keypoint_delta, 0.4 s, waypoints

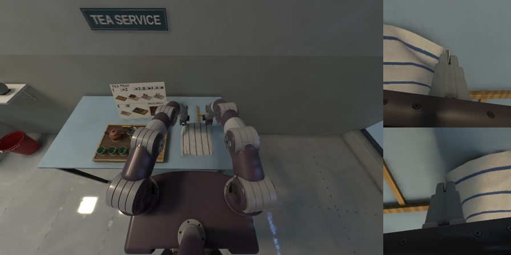R 126 847 586, 0 99 16, 0 16 -99, 2. L -62 849 581, 0 99 15, 0 -15 99, 2. Base. Head 0 57. Camera 916, 0 84 54, 100 0 0

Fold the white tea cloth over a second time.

R499503497501502489502499498 L499501493502501489502499498
